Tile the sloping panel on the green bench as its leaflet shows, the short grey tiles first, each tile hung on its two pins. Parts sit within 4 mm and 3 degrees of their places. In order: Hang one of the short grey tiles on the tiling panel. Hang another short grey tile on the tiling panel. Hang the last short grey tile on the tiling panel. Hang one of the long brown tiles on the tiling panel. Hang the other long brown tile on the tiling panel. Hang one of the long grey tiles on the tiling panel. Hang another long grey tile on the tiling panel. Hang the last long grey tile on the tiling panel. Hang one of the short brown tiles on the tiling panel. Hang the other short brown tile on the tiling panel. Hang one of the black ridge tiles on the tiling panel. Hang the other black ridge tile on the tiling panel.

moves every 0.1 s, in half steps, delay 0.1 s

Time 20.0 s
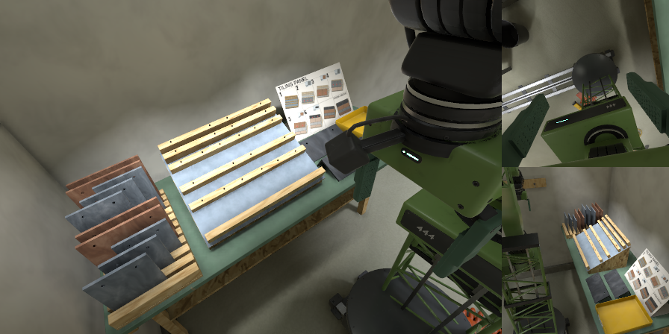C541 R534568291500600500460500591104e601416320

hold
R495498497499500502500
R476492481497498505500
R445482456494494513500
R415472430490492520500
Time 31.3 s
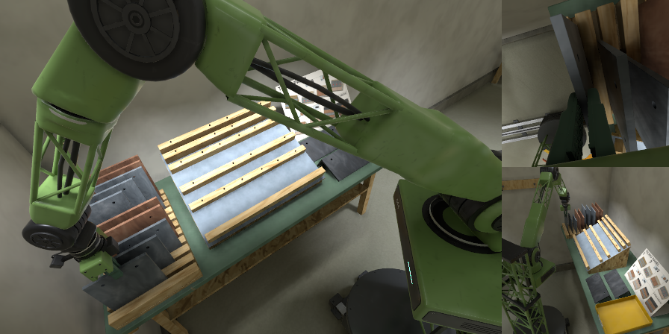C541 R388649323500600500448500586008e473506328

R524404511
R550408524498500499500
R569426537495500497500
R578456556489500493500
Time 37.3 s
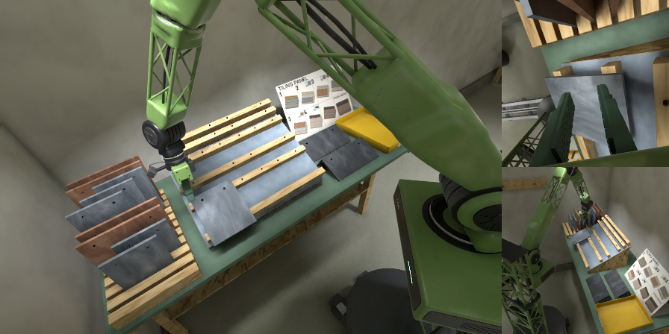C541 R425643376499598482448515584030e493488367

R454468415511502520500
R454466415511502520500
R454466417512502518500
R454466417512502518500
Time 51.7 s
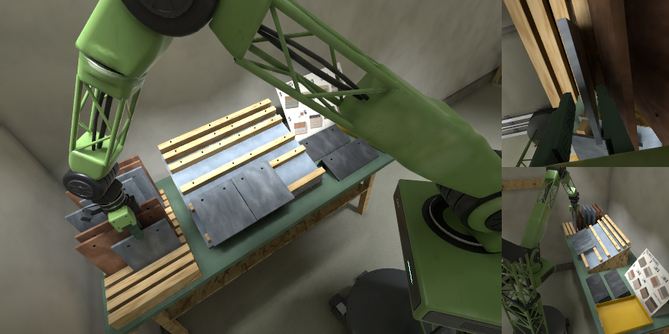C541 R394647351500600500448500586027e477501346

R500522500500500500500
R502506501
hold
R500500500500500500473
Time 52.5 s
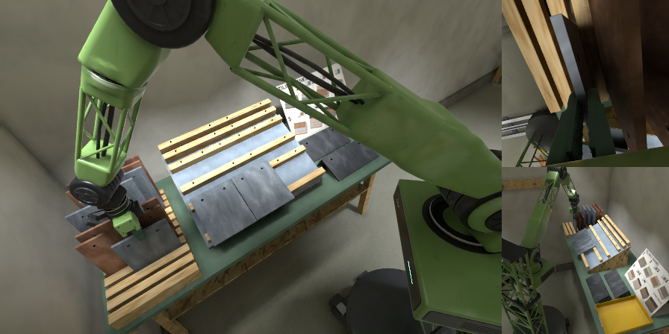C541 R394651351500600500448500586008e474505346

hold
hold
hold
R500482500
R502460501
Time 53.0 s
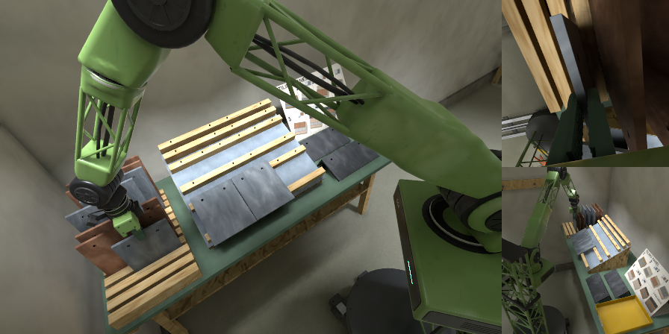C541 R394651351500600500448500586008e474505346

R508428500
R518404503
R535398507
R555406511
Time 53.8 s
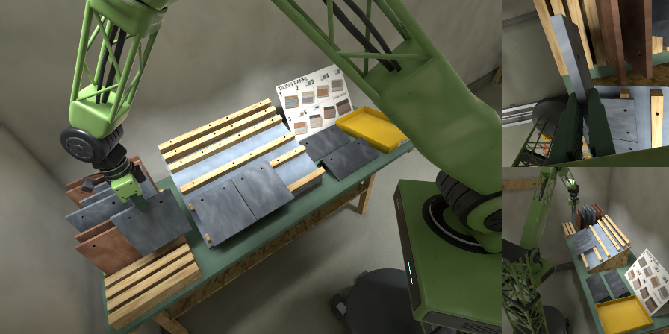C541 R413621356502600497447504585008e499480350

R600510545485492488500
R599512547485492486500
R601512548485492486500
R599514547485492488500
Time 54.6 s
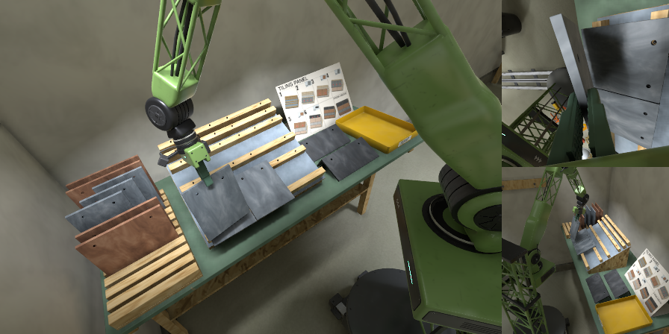C541 R453626375521595477441531575008e509475368

R599510547483494487500
R599512547483492485500
R599514547483492485500
R599512547485492488500
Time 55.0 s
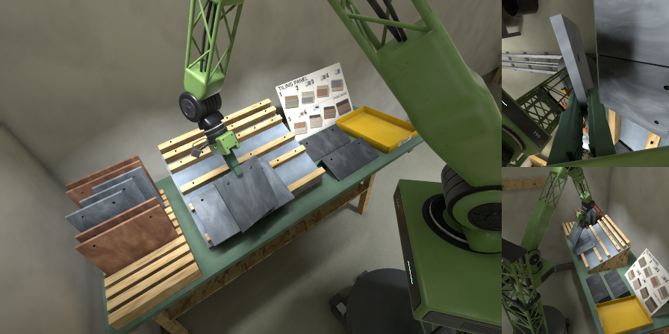C541 R475629385531589467441545567008e513475380

R597508547485492488500
R586508542485494488500
R564508532489496489500
R544504520492496492500
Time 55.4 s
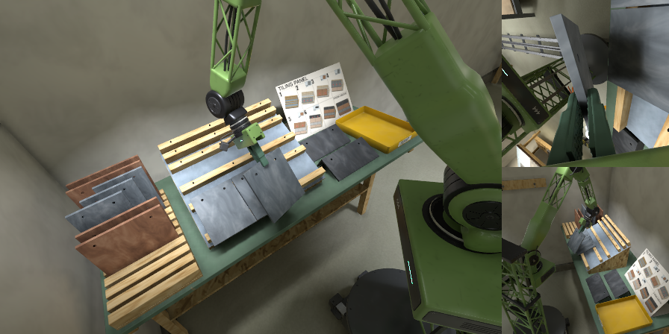C541 R497632395541581459442558558008e517478394

R523500508
hold
hold
R500498500497500497500
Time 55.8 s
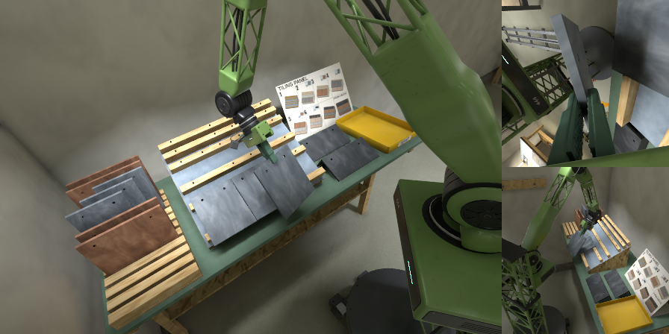C541 R501633397543580458443560556008e517478396

hold
R499496502
B500500498
R500496500 B500500489
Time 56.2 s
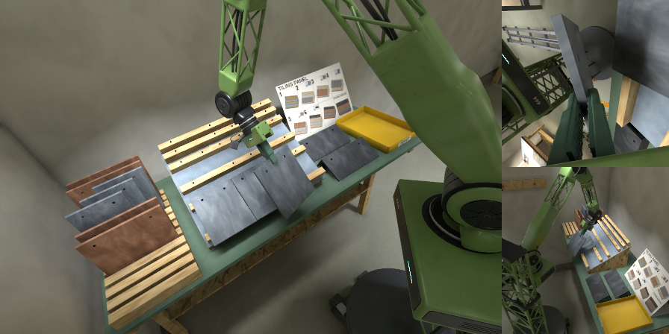C541 R501633397544579458443561555008e517479396

R500498500497500497500 B500500473
B500500456
B500500444
B500500440
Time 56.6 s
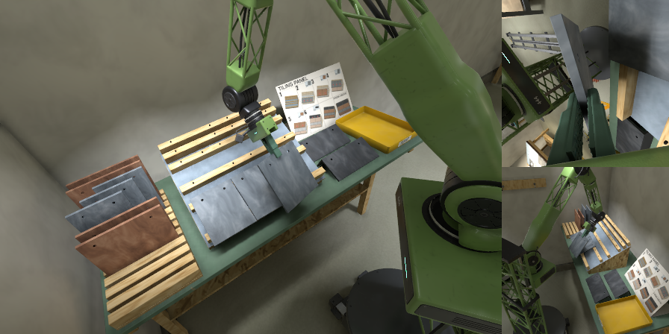C541 R506633406541579454448562559008e522479404

B500500444
B500500454
B500500470
hold
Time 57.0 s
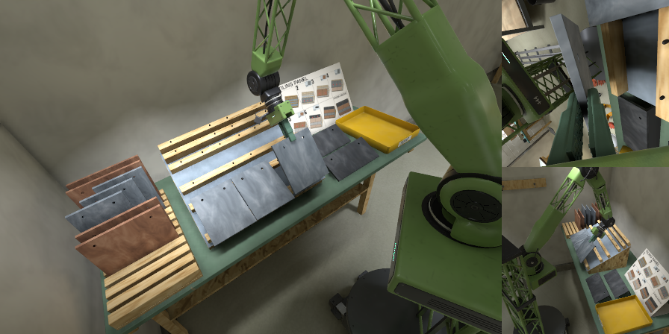C541 R522633426532579447459561567008e537479422

hold
hold
hold
hold
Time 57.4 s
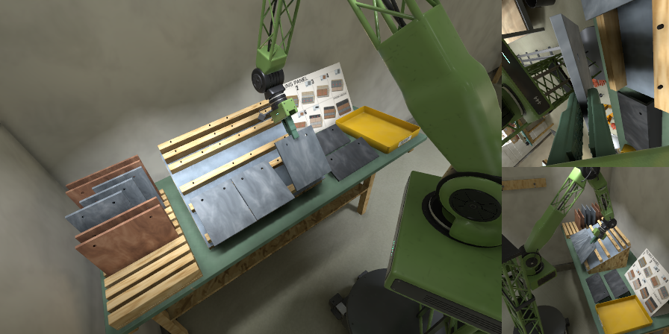C541 R522633427531579447459561568008e537479422

R500500500
R498512501
R494524500
R493532504
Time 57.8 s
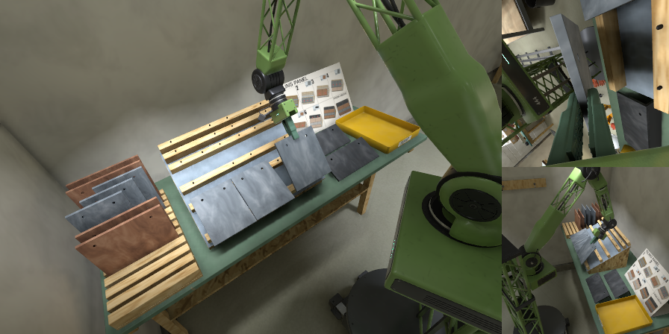C541 R522634427531579447459561568008e536480423

R494534509
R492534514
R492532514
R489528518504498501500
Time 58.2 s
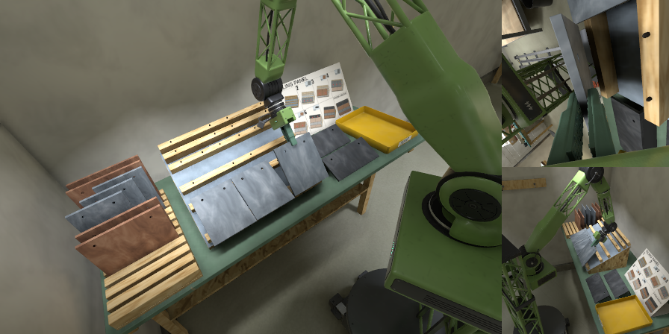C541 R520642429531579447459561568008e531486428

R485524525511498507500
R477530537522500512500
R474536543528500518500
R475536539530500518500
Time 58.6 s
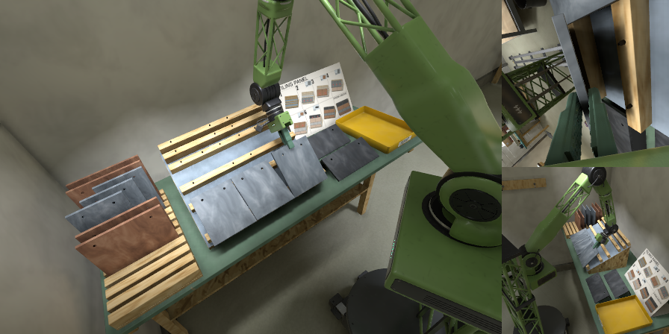C541 R517648433530582451458558570011e529490431

R479532534529500516500
R484526527523500514500
R489518518518500511500
R493510511
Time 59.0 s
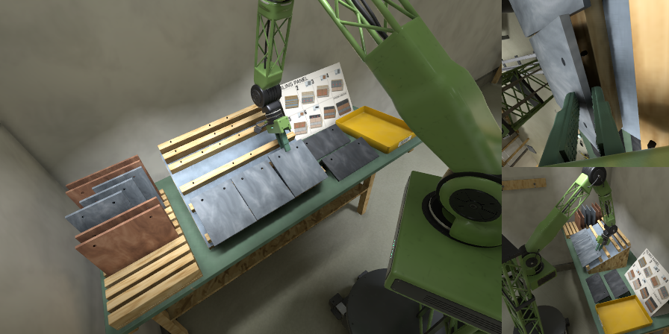C541 R513656440521591464453542578018e528491431

hold
hold
hold
R497506505
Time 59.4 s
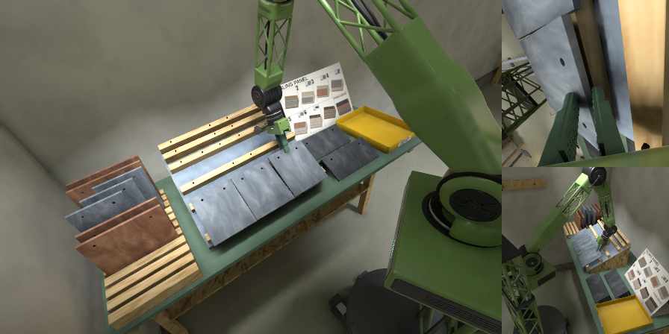C541 R513656441521592466452540578018e528491431

R496510507
R496512507
R497512505
R497514503
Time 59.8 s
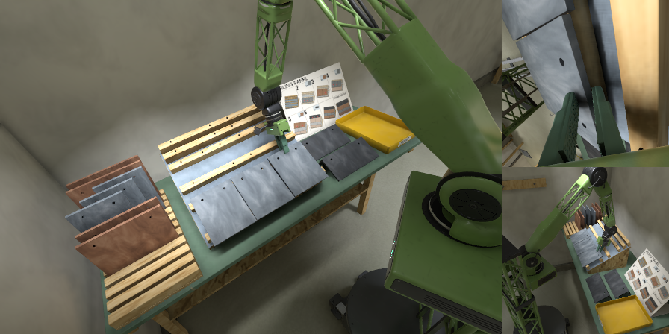C541 R512658442521592466452540578019e527492432

R499516504
hold
R500508500509500505511
hold
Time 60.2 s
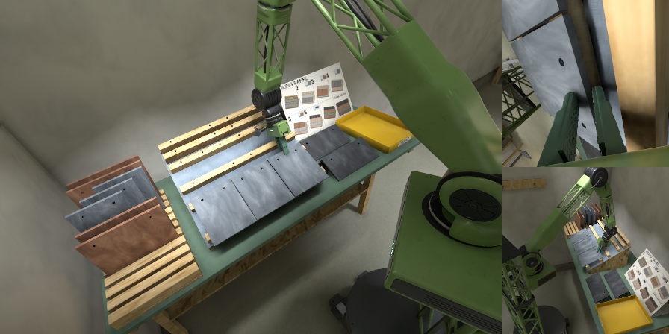C541 R512660442520592466452539579019e527493433

hold
hold
hold
hold
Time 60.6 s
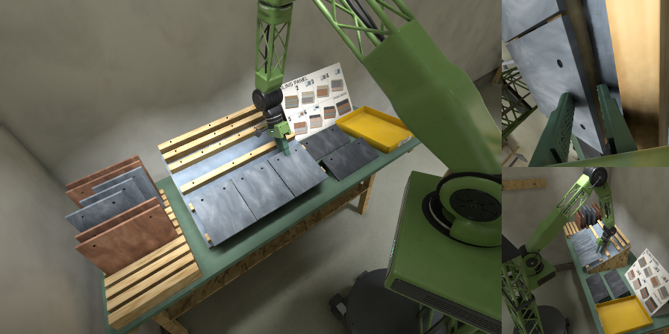C541 R512660442519593469452536580030e527493432

R497486505
R491466510500500500497
R481438507501500502500
R468420502503500505500
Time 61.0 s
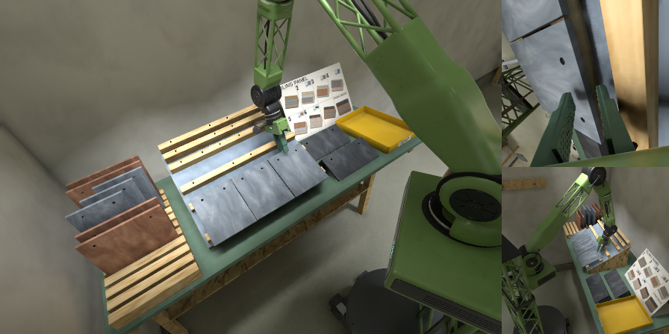C541 R511655443519593470452536580027e528491431

R456410492503502505500
R448408486504502507500
R445408481504500507500
R446406479504500507500
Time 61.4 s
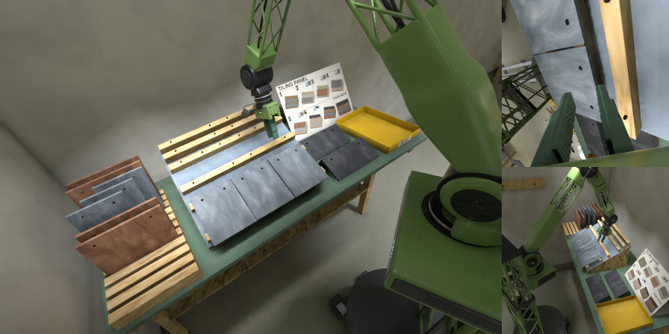C541 R499633441513595473450530582027e535475414

R445408481504500507500
R445408481504502507500
R445408481504502507500
R445408483506500508500
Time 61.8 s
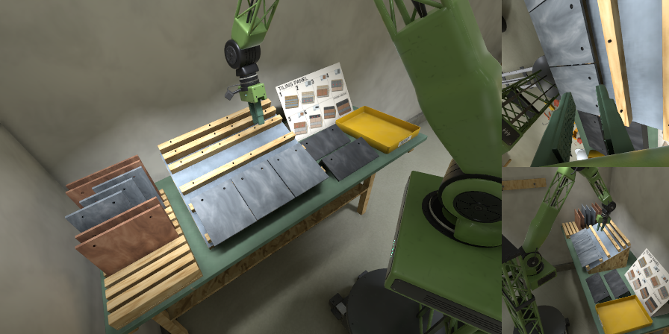C541 R487613437508597477450524583027e541466400

R445408481506500508500
R445408481504502509500
R441412480504500509500
R435416478506500510500
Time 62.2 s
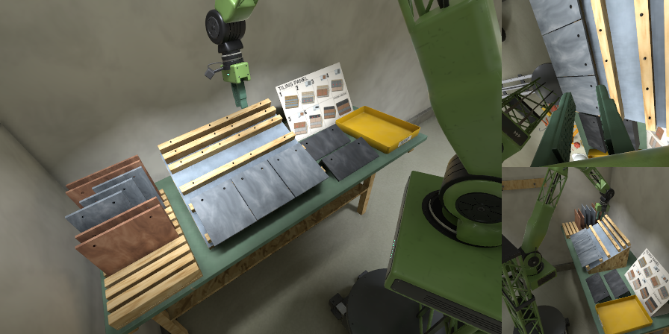C541 R475592433502598481448517584027e546459389

R424426473508500510500
R416438473507502512500
R405456468507502512500
R399474467508502515500
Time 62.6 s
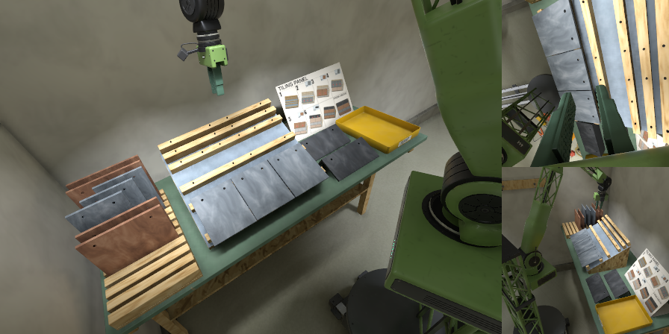C541 R460579427494599486448509585027e546457383

R395496466510502515500
R395514466510502515500
R398532464510500515500
R399544467508500515500
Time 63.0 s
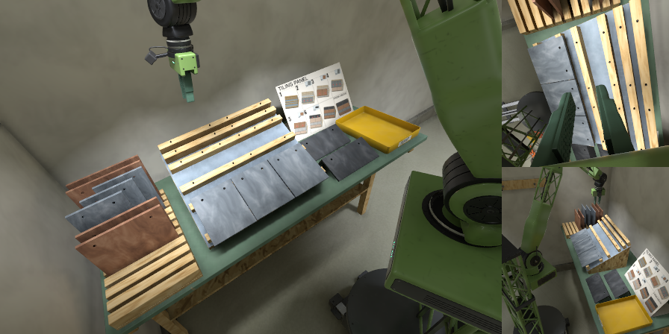C541 R434581419483598494449496586027e535461378

R405548468508502517500
R406554471508502515500
R407552469510502515500
R405554468510500515500
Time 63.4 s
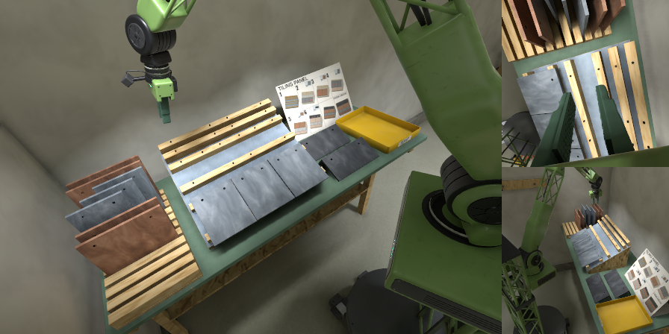C541 R416590413475597500450487586027e525467376

R407554469508500515500
R408554471508502515500
R410552472508502515500
R419546472509500513500
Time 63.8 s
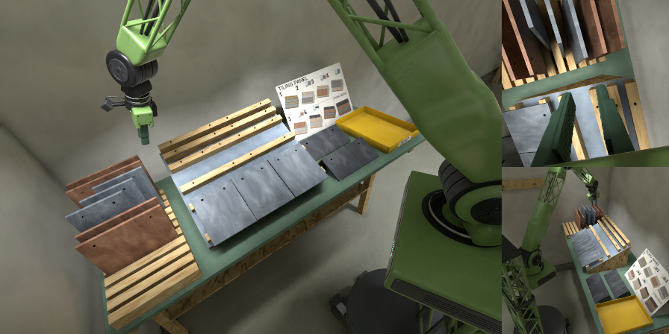C541 R393602405464593507453475585027e507478372

R439536479506500510500
R460524487504502507500
R483512495
hold
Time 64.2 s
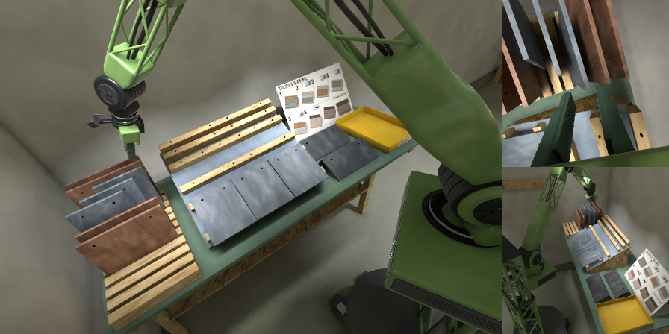C541 R383608401459591510455470584027e500483370

hold
hold
hold
R500500500
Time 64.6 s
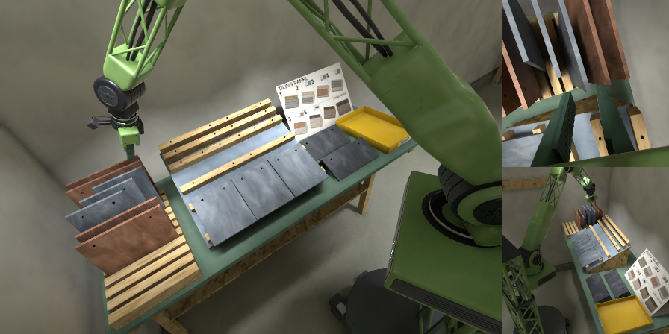C541 R384608402459591510455470584027e500483370

hold
R499500498
hold
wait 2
R484506500500500494500
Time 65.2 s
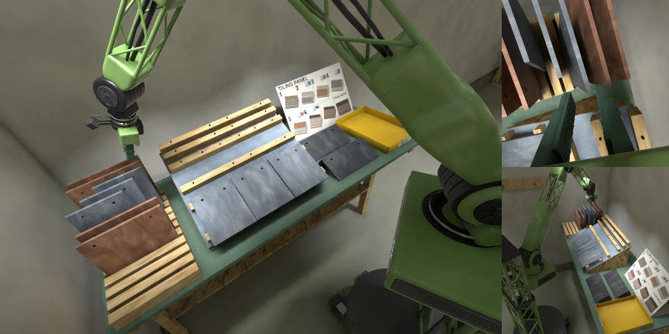C541 R383608401459591510455470584027e500483370

R463510498497500487500
R439520496494500478500
R424522496491500471500
R420524497492500469500
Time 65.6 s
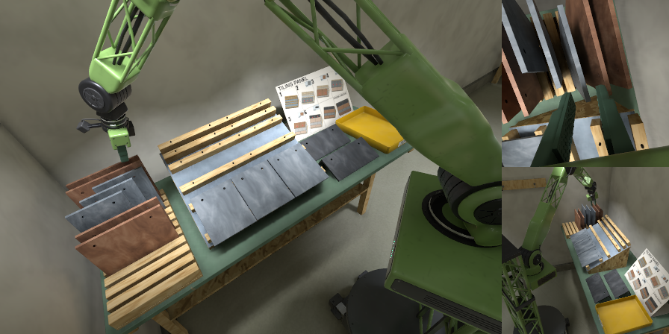C541 R376610401468594508452477585027e492490371

R426524497493500471500
R433524494495500474500
R437536495494500476500
R447548498495500480500
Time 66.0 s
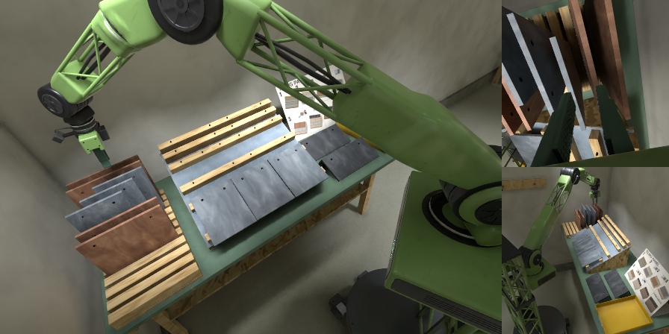C541 R360614400490599503449492586027e473514373

R469556500497500489500
R488558499
R498550499
R500540500500500500500
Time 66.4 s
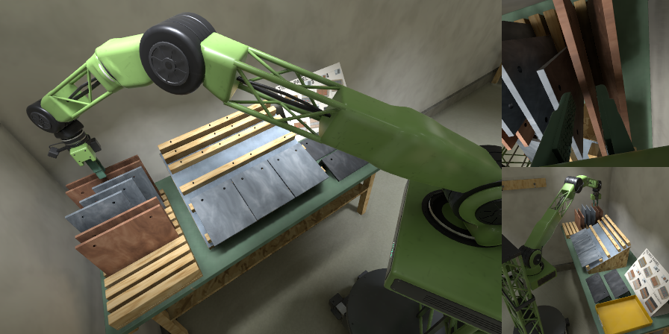C541 R353627400500600500448500586027e461533374

R500522500
hold
R500498500500500500473
hold
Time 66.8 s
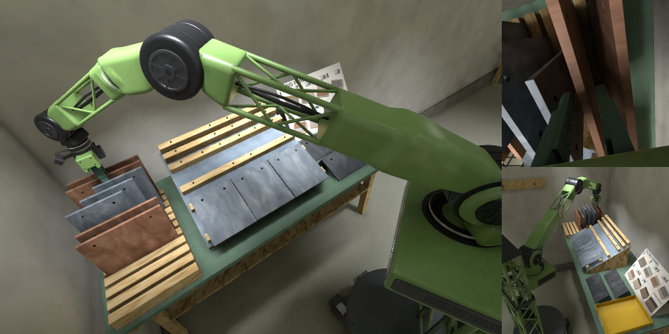C541 R353631400500600500448500586027e460535375

hold
hold
hold
hold
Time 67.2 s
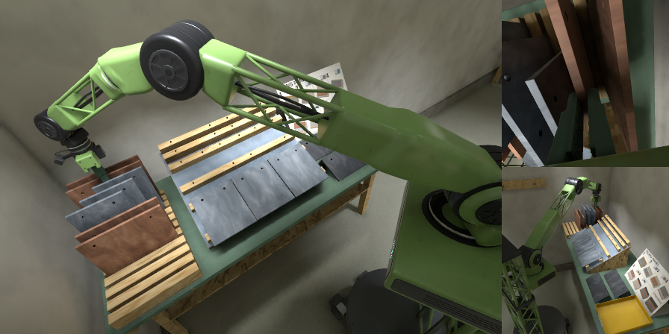C541 R352631400500600500448500586008e460535375

hold
hold
R500482500
R502458501
R505422503
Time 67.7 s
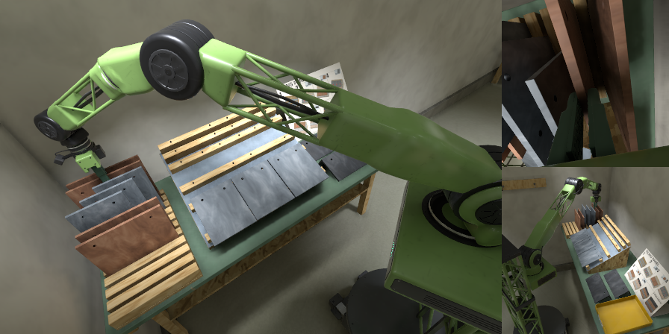C541 R352631400501600500448500586008e460534375

R511388507
R516378510
R520382512
R520386512
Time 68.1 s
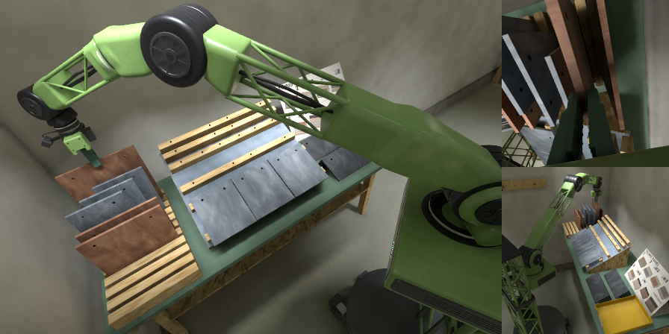C541 R355609401501600500449501586008e466524375

R520384512
R520386512
R520384512
R524384513
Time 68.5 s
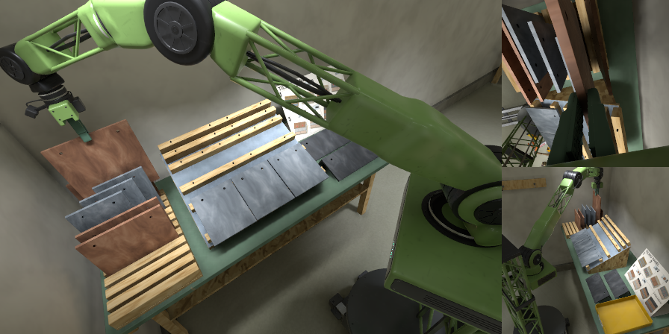C541 R359589404502600500449501586008e470518375

R529392516
R550414530
R573440545
R591462554
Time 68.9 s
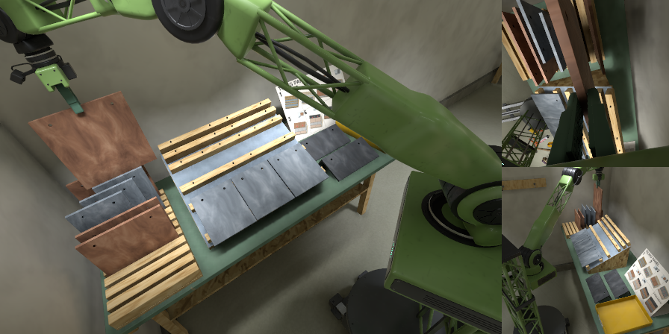C541 R368568409500600500448500586008e482503378

R595480555
R593492554
R598490553
R600494545
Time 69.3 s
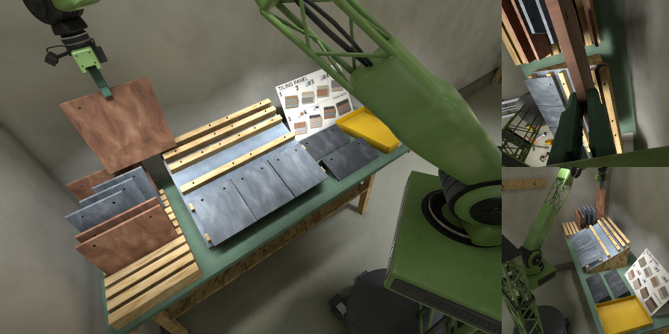C541 R388566421499600500448500586008e499487382

R602498538499500498500
R604502528
R606508520499500498500
R606514506497500497500
